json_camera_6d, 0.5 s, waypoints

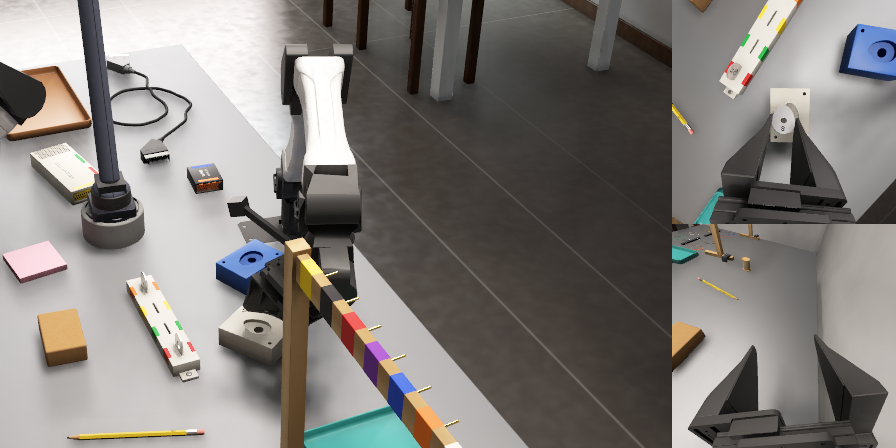R -577 105 1461, 48 76 -44, -70 3 -72, 75. L -111 105 1561, -42 66 63, 63 -29 72, 29. Camera 1031, 4 -84 -55
{"right": {"position": [-0.577, 0.105, 1.461], "rotation": [0.533, -0.647, -0.545, -0.698, 0.027, -0.715], "gripper": 0.075}, "left": {"position": [-0.111, 0.105, 1.561], "rotation": [-0.659, -0.693, 0.292, 0.626, -0.290, 0.724], "gripper": 0.029}}

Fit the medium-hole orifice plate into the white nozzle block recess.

{"right": {"position": [-0.577, 0.105, 1.461], "rotation": [0.533, -0.647, -0.545, -0.698, 0.027, -0.715], "gripper": 0.075}, "left": {"position": [-0.104, 0.106, 1.560], "rotation": [-0.751, -0.648, 0.123, 0.494, -0.429, 0.757], "gripper": 0.028}}
